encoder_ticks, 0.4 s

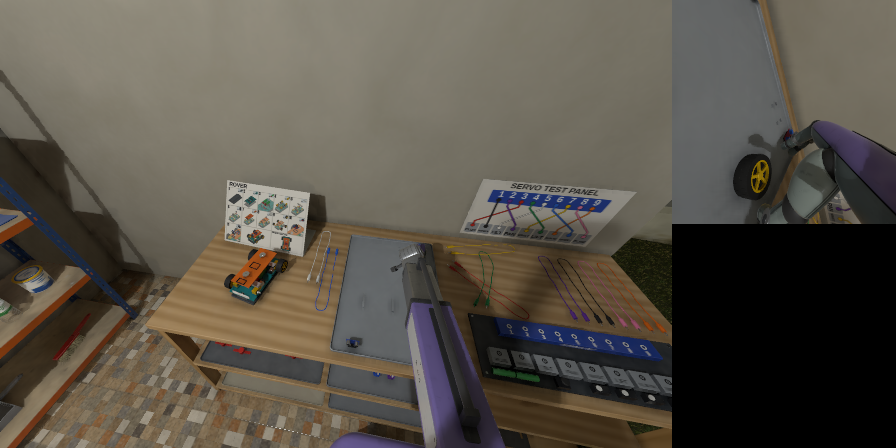R joints -2 76 143 -35 -37 2, 782 -51 862, 10 -54 -84, 98 18 0, 76, tips 15 2 122, 23 93 122, 7 93 123, -8 31 78, -18 32 70. Torso joints 691. Base. Camera 40 185 1680, 75 13 -65, 17 -99 0
2023,2911,143,1646,1631,2066,76,15,2,122,23,93,122,7,93,123,-8,31,78,-18,32,70,691,0,0,2048

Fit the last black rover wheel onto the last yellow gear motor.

2024,2871,147,1613,1664,2106,75,15,2,122,23,93,122,7,93,123,-8,31,78,-18,32,70,691,0,0,2048
